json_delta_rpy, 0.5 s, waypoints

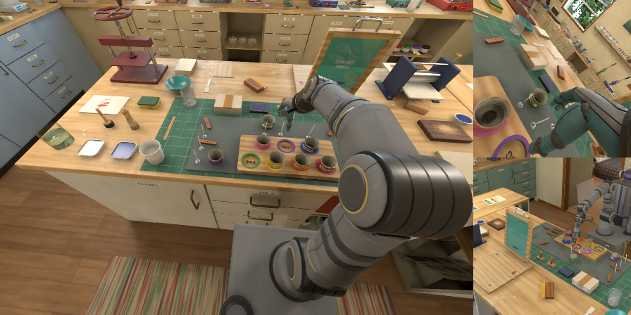R 513 39 126, -1 0 -100, 96 26 -1, 69, tips 13 -2 104, 17 80 105, 3 80 105. Base. Head 6 54. Camera 12 166 572, 58 6 -81, 10 -99 0

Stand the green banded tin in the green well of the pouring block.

{"arm": {"position": {"x": 81.3, "y": 46.7, "z": -32.8}, "rotation": {"roll": 0.1, "pitch": -0.5, "yaw": 0.0}, "thumb": {"thumb_x": 0.1, "thumb_y": 0.1, "thumb_z": 0.0}, "index": {"index_x": 0.0, "index_y": 0.2, "index_z": 0.0}, "middle": {"middle_x": 0.1, "middle_y": 0.2, "middle_z": 0.0}}, "base": {"forward": 0.0, "left": -0.1, "turn_left": 0.0}}
